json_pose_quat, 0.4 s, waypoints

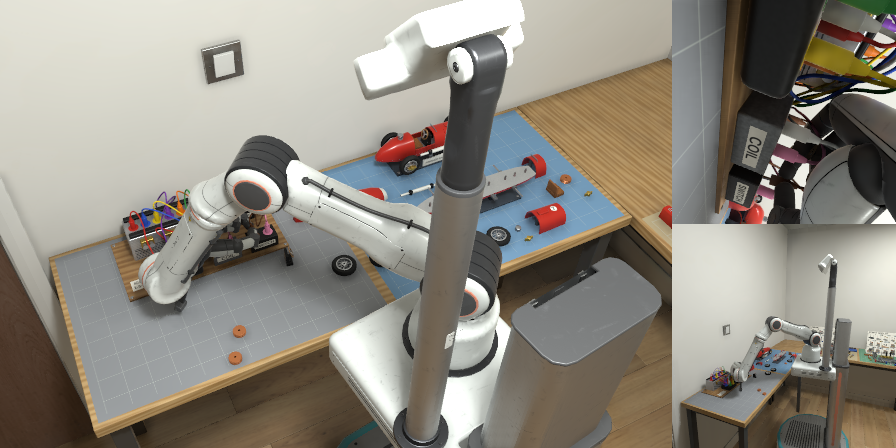R 596 122 65, -11 -95 -30, 99 -12 3, 0, tips 23 53 154, 26 78 156, 9 64 89, -14 61 80, -32 59 72. Base. Camera -463 567 1269, 58 -36 -73, -54 -84 -1
{"arm": {"position": [0.596, 0.122, 0.065], "rotation": [0.400, 0.610, 0.529, -0.434], "gripper": 0.000, "thumb": [0.023, 0.053, 0.154], "index": [0.026, 0.078, 0.156], "middle": [0.009, 0.064, 0.089], "ring": [-0.014, 0.061, 0.080], "little": [-0.032, 0.059, 0.072]}, "base": [0.000, 0.000, 0.000]}

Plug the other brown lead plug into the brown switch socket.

{"arm": {"position": [0.592, 0.120, 0.053], "rotation": [0.409, 0.615, 0.523, -0.426], "thumb": [0.028, 0.076, 0.141], "index": [0.031, 0.055, 0.141], "ring": [-0.015, 0.061, 0.080], "little": [-0.031, 0.059, 0.072]}}
